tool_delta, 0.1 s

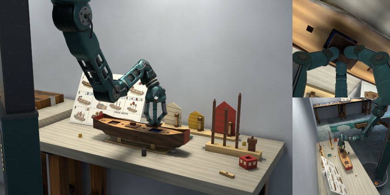R 42 507 1640, 0 100 0, -87 0 49, 10, tips 0 -12 152, 12 7 152, -12 7 152. Base. Camera 1377, 0 24 97, 100 0 0

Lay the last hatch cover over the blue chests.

R497493504501500500490t500508496i486492492m514494493 B500500500
